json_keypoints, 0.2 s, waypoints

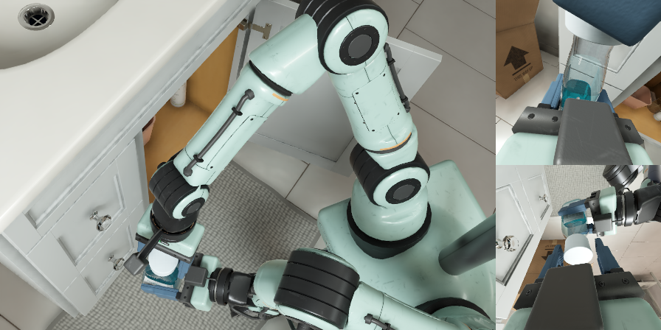R 326 -174 624, 15 16 -98, -73 69 0, 62. L 344 -187 503, 79 -53 -29, -56 -83 0, 53. Camera 384 41 1500, -27 -35 -90, -93 35 14
{"right": {"points": [308.2, -192.9, 741.2, 356.2, -201.9, 624.1, 296.4, -145.5, 624.1]}, "left": {"points": [249.1, -122.6, 538.4, 323.9, -216.9, 503.0, 364.9, -156.1, 503.4]}}

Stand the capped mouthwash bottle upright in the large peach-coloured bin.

{"right": {"points": [293.0, -211.6, 732.2, 357.0, -201.3, 623.2, 295.7, -146.5, 623.4]}, "left": {"points": [249.1, -122.6, 538.4, 325.4, -214.7, 503.1, 363.3, -158.4, 503.4]}}
